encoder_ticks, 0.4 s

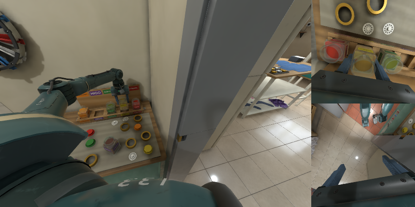R joints -21 134 55 105 136 -99 49, 349 -229 1291, 0 0 -100, 0 100 0, 110. L joints 70 61 -77 59 84 -82 40, 503 522 919, -1 0 -100, -67 74 1, 58. Torso joints 455. Base. Head 29 40. Camera 105 41 1392, 67 36 -65, 48 -88 0
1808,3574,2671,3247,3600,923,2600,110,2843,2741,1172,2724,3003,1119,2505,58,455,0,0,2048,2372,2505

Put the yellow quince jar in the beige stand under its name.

1808,3573,2671,3248,3600,923,2600,110,2837,2742,1172,2726,3002,1126,2505,48,455,0,0,2048,2372,2505
